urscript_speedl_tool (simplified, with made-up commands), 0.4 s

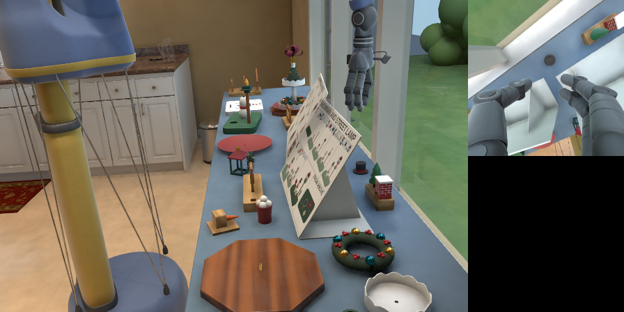R 393 330 1319, -2 100 0, -62 -1 -79, 52, tips 0 -38 177, 15 36 178, -15 36 178. Base. Camera 570, -3 35 94, 100 8 0

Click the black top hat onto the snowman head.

speedl(in_tool([0.022, 0.038, 0.275, 0.01, 0.01, -0.54]), a=5)
rq_move(168)
set_thumb([0.000, 0.000, 0.000])
set_index([0.000, 0.000, 0.000])
set_middle([0.000, 0.000, 0.000])
set_base([0.000, 0.000, 0.000])
